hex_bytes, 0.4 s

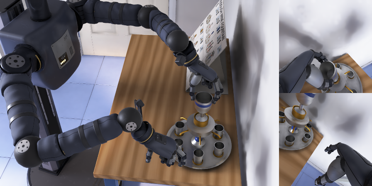R 46 933 684, -2 100 -4, 100 1 -8, 90, tips 15 -6 124, 23 99 126, 6 99 125, -10 40 66, -21 39 59. L 192 835 871, -5 97 -24, -98 0 18, 55, tips 15 -11 125, 24 -81 126, 6 -81 125, -10 -43 56, -22 -42 51. Base. Camera 1086, -3 68 74, 100 4 0

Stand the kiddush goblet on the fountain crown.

80080080080080080010980080080080080080080080080080080080080080080081383C6D48008008004D47FE8898018037918018007928048018028157FD806814800800800
